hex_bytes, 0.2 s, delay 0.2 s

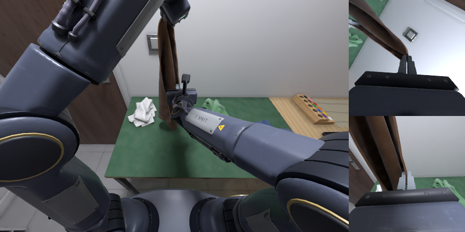R 21 342 469, -6 24 97, 100 0 6, 3. L -27 85 469, -11 53 84, -56 -73 39, 3. Base. Head 0 49. Camera 1462, 0 75 66, 100 0 0

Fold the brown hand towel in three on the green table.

800800800800800800FEC800800800800800800FC8800800800800800
